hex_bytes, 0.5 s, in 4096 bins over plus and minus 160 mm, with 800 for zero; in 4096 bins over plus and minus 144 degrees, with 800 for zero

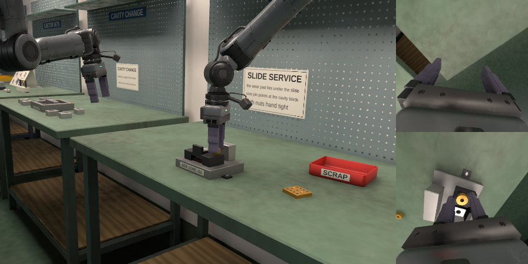R 58 256 1022, 0 100 0, -37 0 -93, 36. L -360 157 1358, 15 98 8, -14 10 -99, 94. Base. Camera 336, 0 20 98, 100 -2 0

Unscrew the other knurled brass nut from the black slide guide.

80180080C8007FCB839D5800800800800800800000800800800
